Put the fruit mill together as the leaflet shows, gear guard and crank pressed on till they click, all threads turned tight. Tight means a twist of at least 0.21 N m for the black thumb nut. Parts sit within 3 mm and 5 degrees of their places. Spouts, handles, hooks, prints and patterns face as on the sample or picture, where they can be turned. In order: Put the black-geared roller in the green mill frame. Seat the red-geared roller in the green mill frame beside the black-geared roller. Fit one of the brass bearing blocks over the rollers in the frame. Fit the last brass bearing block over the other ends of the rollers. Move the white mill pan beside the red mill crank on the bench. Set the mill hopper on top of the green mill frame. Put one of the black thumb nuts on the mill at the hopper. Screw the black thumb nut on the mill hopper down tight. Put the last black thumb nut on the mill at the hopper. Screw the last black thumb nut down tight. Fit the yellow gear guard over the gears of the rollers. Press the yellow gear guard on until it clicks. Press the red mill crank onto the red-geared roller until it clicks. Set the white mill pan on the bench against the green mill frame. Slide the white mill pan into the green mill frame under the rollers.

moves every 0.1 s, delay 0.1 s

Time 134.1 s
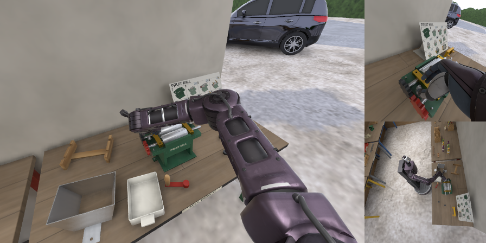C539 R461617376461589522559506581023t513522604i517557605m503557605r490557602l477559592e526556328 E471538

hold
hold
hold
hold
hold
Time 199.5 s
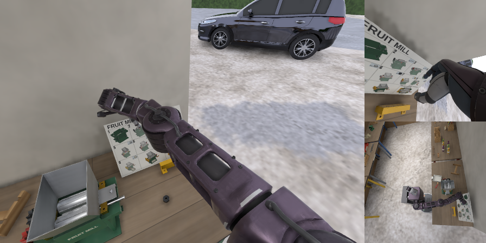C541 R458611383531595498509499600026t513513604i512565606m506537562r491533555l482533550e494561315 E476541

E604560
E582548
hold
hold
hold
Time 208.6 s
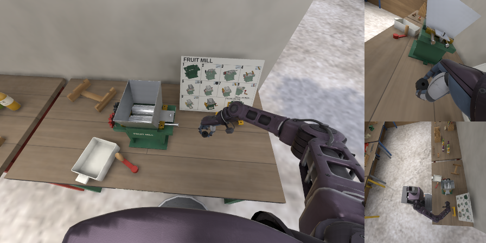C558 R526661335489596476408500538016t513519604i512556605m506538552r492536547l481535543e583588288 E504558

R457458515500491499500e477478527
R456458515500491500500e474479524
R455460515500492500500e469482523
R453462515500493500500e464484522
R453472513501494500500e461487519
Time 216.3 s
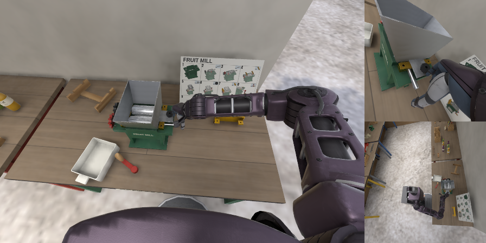C558 R495639336491599493449502586044t513500605i510575605m505537562r492534556l482533550e572571302 E504558

R480500500i504502500
R484500506i502505500
R490500512i501507500
R495500515i500508500
R501500516i499509499e497494503
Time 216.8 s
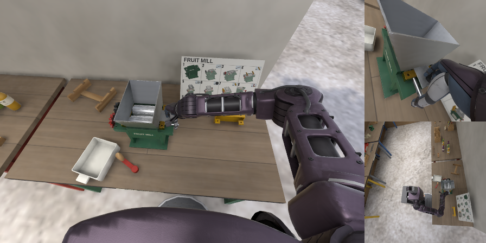C558 R489639338491599492448502585042t512500605i515572606m505537562r492534556l482533550e567573305 E504558

R507500515i498508499e500494502
R513500510i497506498e506494500
R516500504i498503499
R516500498i498500500
R513500492i499498500
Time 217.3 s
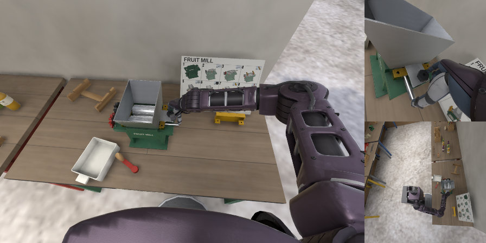C558 R493639343491599492448502585048t513500605i513583604m505537562r492534556l482533550e568570305 E504558

R507500487i499496501
R503500484i499493501
R496499483i500493501
R490499484i502491502
R484499487i504491502
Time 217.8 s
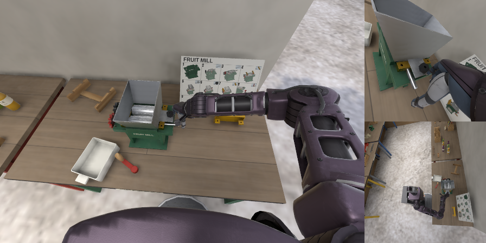C558 R496639337492599493449502586047t512500605i509581604m505537562r492534556l482533550e572571302 E504558

R479500491i504495501
R479501500
R483500507i503504500
R490500512i502507500
R496500515i501509500
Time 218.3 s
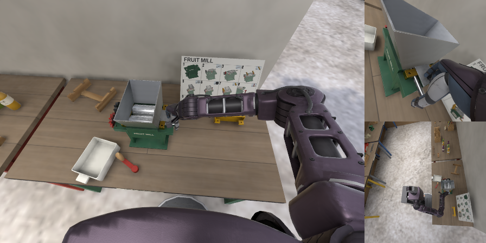C558 R489639337491599492448502586042t512500605i514571606m505537562r492534556l482533550e568573304 E504558

R502500516i499509499e496494503
R506500515i498509499e499493502
R506500510i497506499
Ri497503499
Ri498500499
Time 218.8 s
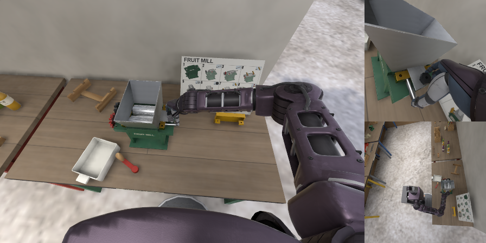C558 R490639342491599492448502585048t513500605i514583605m505537562r492534556l482533550e566571305 E504558

Ri498498500
Ri499497500
Ri500496501
R500500500i500496501
R505500500i500496501
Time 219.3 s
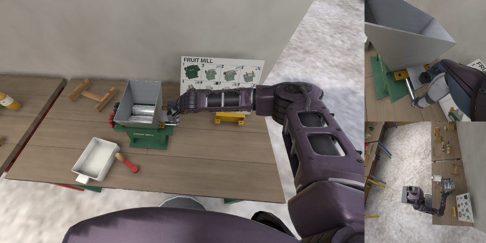C558 R490639342491599492448502586047t513500605i512581605m505537562r492534556l482533550e566571305 E504558

R511500500i500496501
R513499496
R513499491i500495501
R509500486i500494501
R504500484i501493501
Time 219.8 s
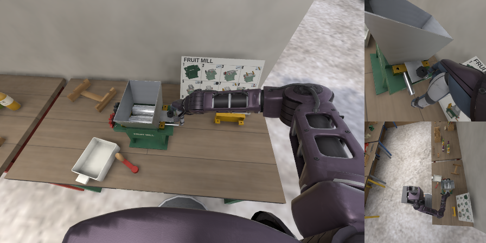C558 R496639341491599492448502586047t513500605i512582605m505537562r492534556l482533550e570570303 E504558

R496500483i502492501
R490500484
R484500487i503495500
R481500493i504499500
R482500501i503502500
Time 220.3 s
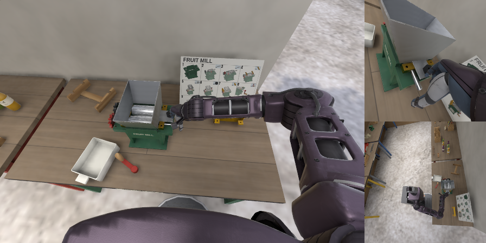C558 R493639335491599492449502586042t513500605i512571606m505537562r492534556l482533550e571573303 E504558

R484500506i502505500e486497507
R490500512i501507500
R495500515i500509500
R501500516i499510499
R507500515i498510499
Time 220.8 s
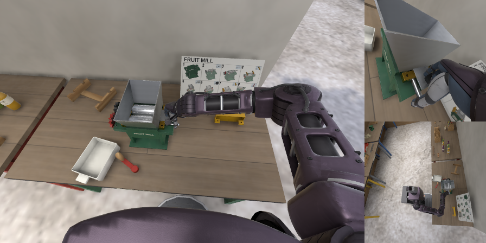C558 R488639339491599492448502585043t512500605i516574606m505537562r492534556l482533550e566572305 E504558

R513500511i497507498
R516500505
R515500498
R512499492i499497501
R507499487i499495501
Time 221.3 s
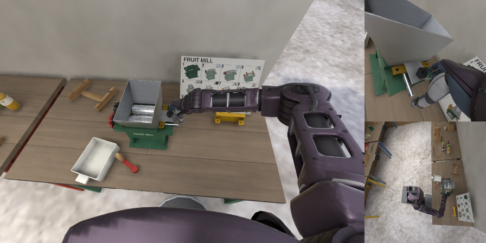C558 R495639342491599492448502585049t513500605i513585604m505537562r492534556l482533550e569570304 E504558

R503500484i500492502
R496500483i501492502
R490500484i502491502
R484500487i504492502
R479500492i504496501e487501505
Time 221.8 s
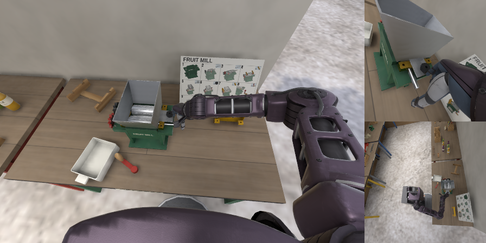C558 R495639336491599493449502586044t513500605i510576606m505537562r492534556l482533550e572572302 E504558

R480500500i504501500e485500506
R484500507i503504499e486498506
R490501512i502507499
R496500515i500509499
R501500515i500509499
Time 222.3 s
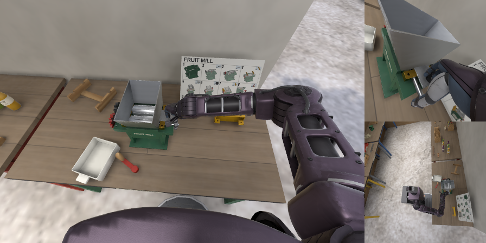C558 R489640338491599492448502585042t512500605i516572606m505537562r492534556l482533550e567573305 E504558

R507500514i499509499
R513500510i498506499
R516500505i498504499
R516500498i497500500
R513500492i497497500
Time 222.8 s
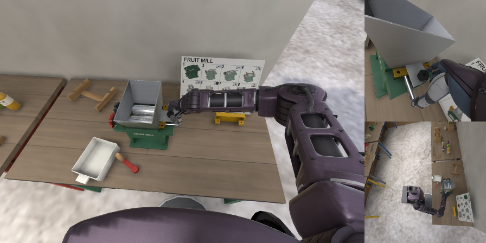C558 R493640342491599492448502585048t513500605i515584604m505537562r492534556l482533550e568571304 E504558

R508499487i497496501
R503500484i498493501
R496500484i499492502
R491500484i502491502
R484500487i503491502e492502503
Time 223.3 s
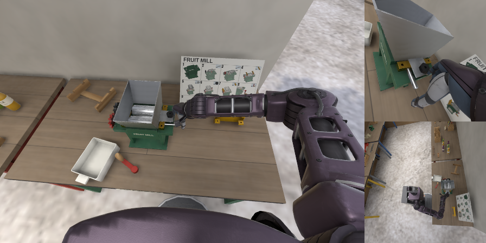C558 R496640337492599493449502586047t512500605i509582604m505537562r492534556l482533550e572572302 E504558

R479500491i504493501e486501506
R477500499
R482500507i503503500
R485500514i502506500
R488500518i501508500
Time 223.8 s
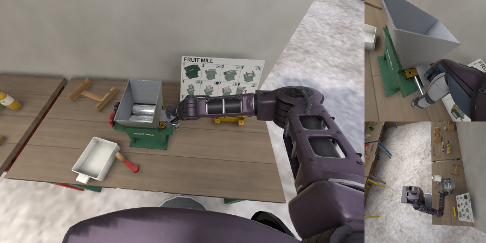C558 R489640337492599492448502586041t512500605i514570606m505537562r492534556l482533550e568573304 E504558

R496500519i500509499
R506500517i499507499
R508499511i498502500
hold
Ri499498500
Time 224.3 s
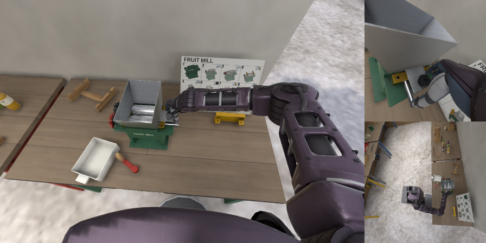C558 R489640344491599492448502585046t513500605i513580605m505537562r492534556l482533550e564572305 E504558

R499500499
hold
R499500499
hold
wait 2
R498500500499494500500t500505500i500494500
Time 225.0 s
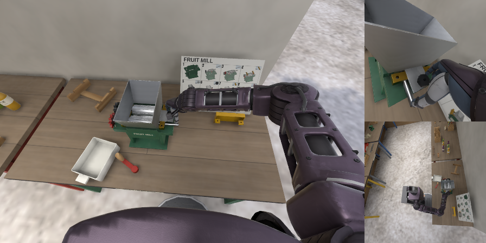C558 R489640344491599492448502586045t513500605i513578605m505537562r492534556l482533550e564572305 E504558

R498500501498488501500t500511500i500488500
R498500502498484502500t500511500i500488500e498485504
R498500502498483503500t500509500i500501500
R498500501498484502500t500508499i501488499r500500499
R498499501498484502500t502527495i504469493m500499498r500500497l501500498
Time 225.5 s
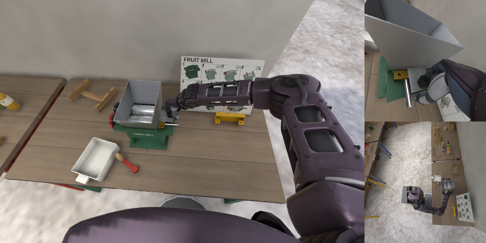C558 R489640345491599487431503572030t512512605i512571605m505537562r492534556l482533550e563567307 E504558

R498499502498484502500t505545480i507450476m500500497
R499500502498484502500t505541479i507454475
R500500500498484502500t499488501i498505500m500500502r500500502l500500502
R501499502498484502500t497484502i498508501r500500502l500500502
R501500503497483502500t497482501i498509501
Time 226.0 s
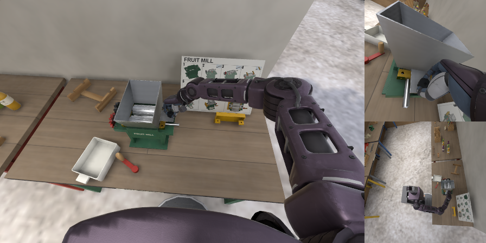C558 R488640346492598481414502550013t515523603i513560605m505537560r492534554l482533549e561570307 E504558

R500500502497483503500t498489501i499507501
R498500501498483503500t500499500i500501500
R497500501499485502500t500508500i500495500
R497500500499490501500t500508500i500495500
Rt500506500i500495500
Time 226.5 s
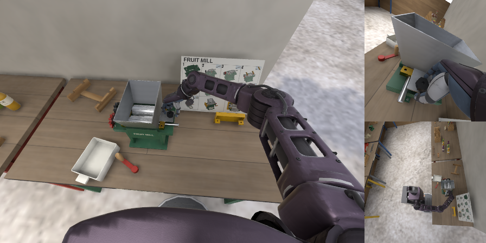C558 R488640347494597475403500525025t512513604i512565605m505537562r492534555l482533550e554577306 E504558

Rt500504500i500495500
Rt500504500i500494500
Rt500504500i500494500
Rt500504500i500494500
Rt500504500i500499500
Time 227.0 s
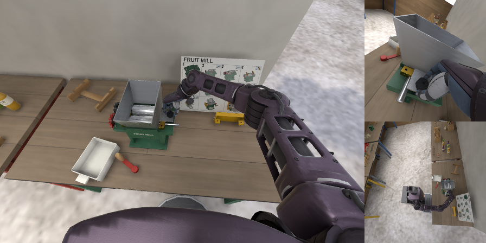C558 R487640347494597475403500523016t512519605i512559606m505537562r492534555l482533550e552578306 E504558

Rt501511498i502488497
Rt504531487i506468485m500500498r500500498l500500498
Rt507546472i510455469m500500497
Rt508548467i511453464r500500497l501500498
R499499499500502500500t508548467i511453464m500500497l501500498
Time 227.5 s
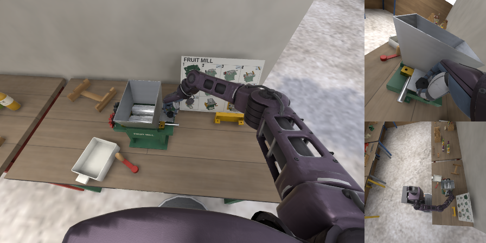C558 R488640347494597475403500523012t513523604i513557605m505537560r492534553l482533548e552578306 E504558

R499499499500509500500r500500498
R498498500500517500500t507544469i511450464m500500497r500500498l500500498e517491500
R497498500501527500500t507543470r500500498l500500498
R497498500501533500500
R497498500501531501500t508543470i511449464m500500498r499500498l500501498e510465507
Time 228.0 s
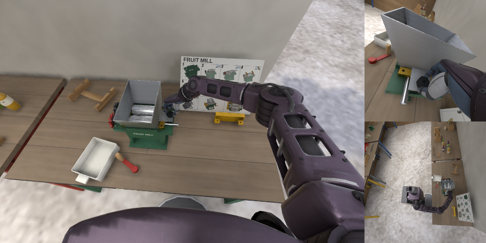C558 R488641347489597478412501548010t512526603i513561604m505537556r492534550l483533545e558575306 E504558

R498499501500525501500
R498499501500521500500e493470508
R498499500499520500500m500501498r500501499l500501499
R498499500500525501500
R499499501500530501500
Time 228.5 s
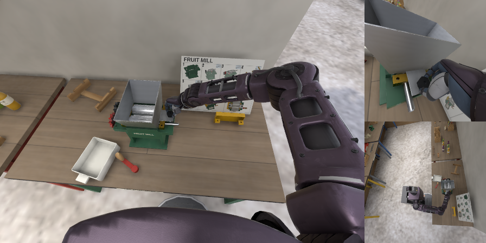C558 R488640346481597483438501579010t508527603i513561604m505537554r491534548l482534543e560561309 E504558

R500498502501531501500
R500498503501527500500t515542471r500501499
R500498504502517500500
R500498504501508500500
hold
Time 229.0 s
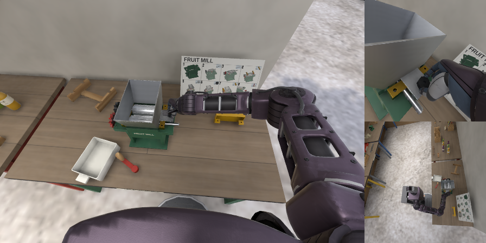C558 R488640347475597493474500596010t509527603i514561604m505538553r492535547l482535543e565574305 E504558

hold
R499498503501510500500
R499498502501520500500
R499498502501526500500
R500498502501525500500
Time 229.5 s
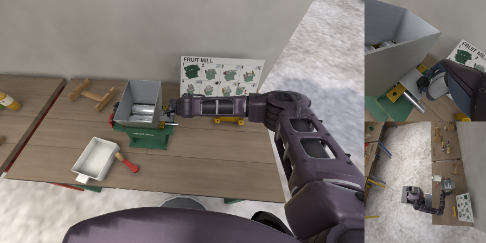C558 R488640346474597497490500600010t511526603i513561604m505538553r492535547l482535543e563577304 E504558

R500498502501517500500t511543469i512449464r500501499
hold
hold
hold
R500498503500511500500e492500502
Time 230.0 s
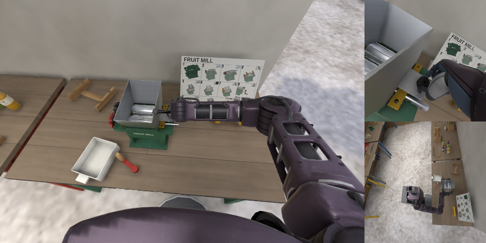C558 R488640346474597502509500600010t513526603i512561604m505538553r492536547l482535543e560581304 E504558

R500498502500520500500i514450465
R500498502500525500500e480505502
R500498502501525500500e479498505
R501498502501518499500
hold
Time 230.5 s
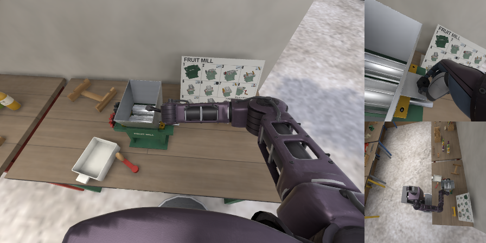C558 R487641346476596510539500592010t509527603i512561604m505538553r492536547l482535543e554582304 E504558

hold
hold
Rt508525489i505469489
Rt499500500i500499500
Rt500498500i500502500
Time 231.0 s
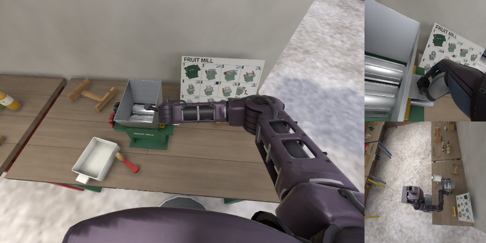C558 R487640346477597511542500591011t509525603i513560604m505538553r492536547l482535543e552582305 E504558

R502499500500501500500t500498500i500506500
Rt501491499i500509500m500499502r500500501l500500501
Rt502490500i500508501m500500505r500497503l501498502
Rt503491501i500502501m500500505r500499504l500499504
Rt502497501i500497501m500500505r500497504l500499503
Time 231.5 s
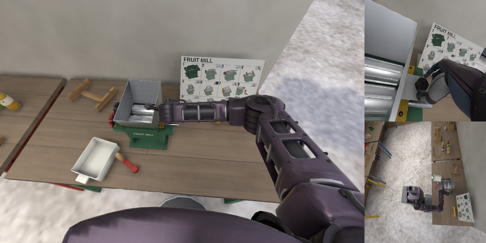C558 R488640347477597511543500590027t510514603i513569605m505537556r492535549l482534544e552582305 E504558

R499499499500494500500t501501501m500500504r500500505
R499499500500484500500t501502500m500499504l500500501
R500499501500471500500l500500501e522487501
R500500501500461500500r500500502l500500501
R500500500500455500500l500500501e525477502
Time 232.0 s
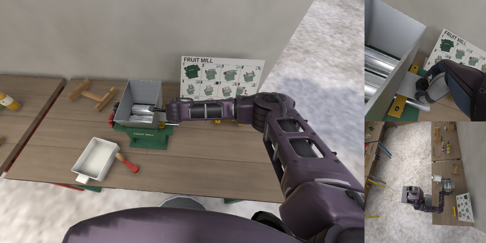C558 R488640347475597506524500597025t512513604i513565606m505536562r492534554l482533547e557579305 E504558

R499500500500453500500l500500501
R499499501500456500500l501500502
R499499501500463501500e496467509
R499498501500475501500t500505500i500494500
R499498501500488500500
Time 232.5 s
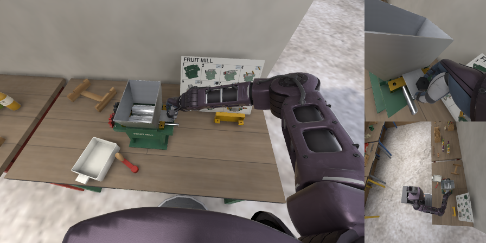C558 R488641347478597487448500586025t513513604i513565606m505536562r492534555l482533549e563567307 E504558

Ri500494499
Rt500504500i500494499
Rt500503500i500499500
Rt500504500
Rt501509498i501489498
Rt503530489i505468487m500500498r500500498l500500499
Rt505537482i507461479m500500497l500500498
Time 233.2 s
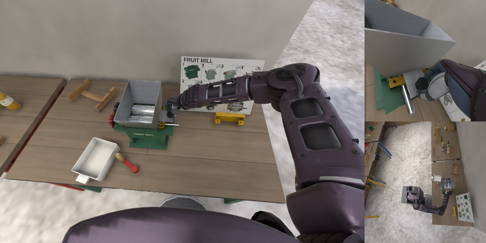C558 R488640347479597485443500582015t512521604i513560606m505536562r492534555l482533550e561562309 E504558

Rt505531487i506467484r500500497
R500499499500504500500t507535483i506465481m500500497l500500498
R500500499500511500500t508539479i507461477r500500498l500500498
R500500498500520500500t510543474i509458472m500500497r500500498
R501499499501527500500t512545469i509455466r500500498l501501498
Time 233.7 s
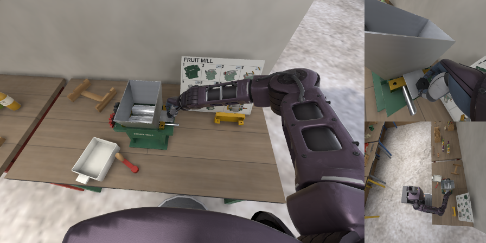C558 R488641347478597487451501587011t508523603i514558605m505536558r492534552l482533547e562564308 E504558

R501499500501529500500t514544471m500500497r500500498
R501499501501526500500t516544469i509451463r500500498l500500498
R502498502501518500500t519543471m500500498r500500498l500500498e495509499
R502498503501510500500
hold
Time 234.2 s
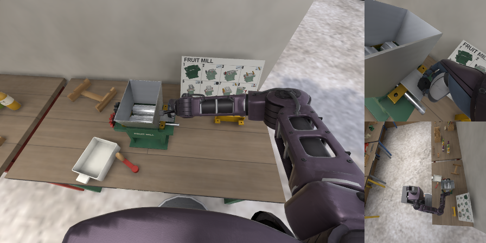C558 R488641346475597496487500599008t503527602i516559605m505536554r492534549l482534544e563575305 E504558

Rt518543470i509451464m500501499r499501499l500501499
hold
R501498502501502500500
R501499502500511500500t515544469i511451465m500501499r500501499
R500499501500521500500
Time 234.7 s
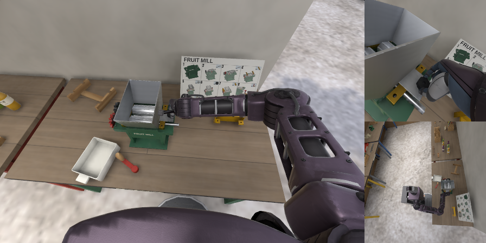C558 R488640346474597498491500600010t509526603i514560604m505537553r491534548l482535543e563576305 E504558

R500498501500528500500e484511500
R500498501501528500500
R501499501501519499500t516544469r500501500
hold
hold
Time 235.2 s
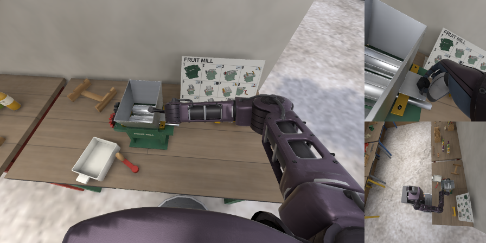C558 R488641346475597507527500596010t507526602i514560604m505538552r492536547l482535543e557581305 E504558

Rt518544468i512451465
hold
R502499502500505500500
R502499501500510500500
R502499501500513500500e489499503
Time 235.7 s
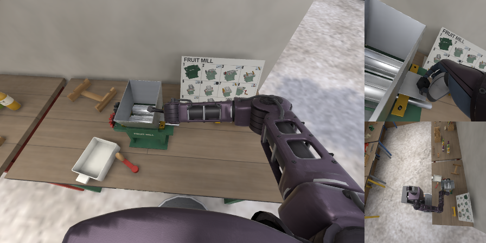C558 R487641346475597507530500595010t508526603i514560604m505538552r492536547l482535543e556581305 E504558

R502499501501515499500e487494505
R502498501501513499500
Re493495503
hold
R503499501
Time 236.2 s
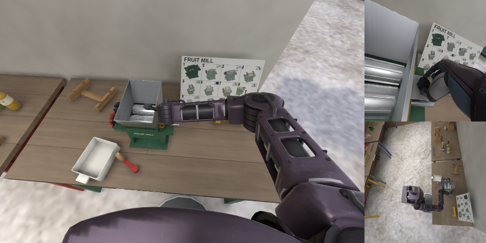C558 R487640346477597512544500590010t506526602i514560604m505538552r492536547l482535543e552580306 E504558

hold
Rt516537479i507456474
Rt506514496i501481495
Rt500499500i500501500
Rt500498500i499504500
Rt500497499i499507500
Rt504489500i499510500m500499504r500500501l500500502
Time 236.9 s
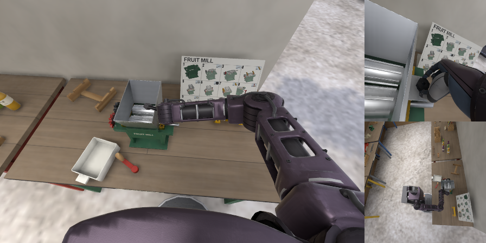C558 R488640347477597512545500589015t506522603i515561605m505538552r492536547l482535543e551579306 E504558

Rt506488501i499508501m500498506r500498505l500499503
Rt506492501i499501500m500499506r500499504l501498505
R499499499t503498501i499496500m500500506l500499503
R500494498t501502501r500499503e501492503
R502487498m500500503l500500501e502482506
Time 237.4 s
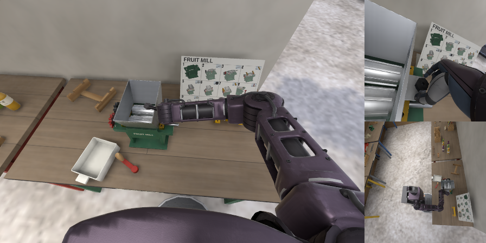C558 R488640347477597512546500589028t512511604i513568605m505536559r492535551l482533547e551579306 E504558

R504479497r500499503e505473508
R505474496m500500501l500500501e505466509
R505476496l500500501e505470507
R503482496r500500501l500500501e505478504
R502490497l500500501e502488502
